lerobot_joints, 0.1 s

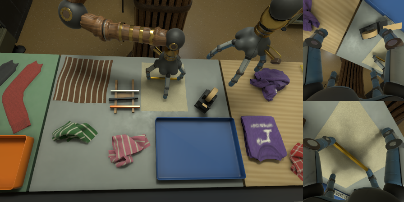R joints 41 42 -111 113 37 -94 -11, 436 2 25, 3 0 -100, 0 100 0, 144, tips 0 -84 179, 116 0 177, 0 80 179, -116 0 177. L joints 78 56 -99 135 59 -108 -141, 460 287 219, 0 -1 -100, 97 -26 0, 195, tips 0 110 179, 110 0 179, 0 -110 179, -110 0 179. Torso joints 478. Base. Camera 890 -125 800, -37 7 -93, 1 100 7
{"right_j1.pos": 40.8, "right_j2.pos": 42.1, "right_j3.pos": -111.0, "right_j4.pos": 113.0, "right_j5.pos": 36.8, "right_j6.pos": -93.8, "right_j7.pos": -10.5, "right_grip.pos": 74, "right_thumb_x.pos": 0.0, "right_thumb_y.pos": -83.9, "right_thumb_z.pos": 178.8, "right_index_x.pos": 116.0, "right_index_y.pos": 0.0, "right_index_z.pos": 177.0, "right_middle_x.pos": 0.0, "right_middle_y.pos": 80.1, "right_middle_z.pos": 178.7, "right_ring_x.pos": -115.9, "right_ring_y.pos": 0.0, "right_ring_z.pos": 176.6, "left_j1.pos": 78.4, "left_j2.pos": 55.6, "left_j3.pos": -98.9, "left_j4.pos": 134.7, "left_j5.pos": 59.0, "left_j6.pos": -107.6, "left_j7.pos": -140.9, "left_grip.pos": 100, "left_thumb_x.pos": 0.0, "left_thumb_y.pos": 109.7, "left_thumb_z.pos": 178.8, "left_index_x.pos": 109.8, "left_index_y.pos": 0.0, "left_index_z.pos": 178.8, "left_middle_x.pos": 0.0, "left_middle_y.pos": -109.8, "left_middle_z.pos": 178.8, "left_ring_x.pos": -109.8, "left_ring_y.pos": 0.0, "left_ring_z.pos": 178.8, "t1.pos": 477.5, "forward.pos": 0.0, "left.pos": 0.0, "turn_left.pos": 0.0}

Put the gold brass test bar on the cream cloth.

{"right_j1.pos": 40.9, "right_j2.pos": 41.9, "right_j3.pos": -111.4, "right_j4.pos": 112.5, "right_j5.pos": 36.3, "right_j6.pos": -93.1, "right_j7.pos": -10.6, "right_grip.pos": 66, "right_thumb_x.pos": 0.0, "right_thumb_y.pos": -70.8, "right_thumb_z.pos": 178.8, "right_index_x.pos": 116.1, "right_index_y.pos": 0.0, "right_index_z.pos": 176.2, "right_middle_x.pos": 0.0, "right_middle_y.pos": 61.9, "right_middle_z.pos": 177.7, "right_ring_x.pos": -115.5, "right_ring_y.pos": 0.0, "right_ring_z.pos": 176.7, "left_j1.pos": 78.4, "left_j2.pos": 55.6, "left_j3.pos": -99.0, "left_j4.pos": 134.7, "left_j5.pos": 59.0, "left_j6.pos": -107.6, "left_j7.pos": -140.9, "left_grip.pos": 100, "left_thumb_x.pos": 0.0, "left_thumb_y.pos": 109.7, "left_thumb_z.pos": 178.8, "left_index_x.pos": 109.8, "left_index_y.pos": 0.0, "left_index_z.pos": 178.8, "left_middle_x.pos": 0.0, "left_middle_y.pos": -109.8, "left_middle_z.pos": 178.8, "left_ring_x.pos": -109.8, "left_ring_y.pos": 0.0, "left_ring_z.pos": 178.8, "t1.pos": 477.6, "forward.pos": 0.1, "left.pos": 0.0, "turn_left.pos": 0.0}
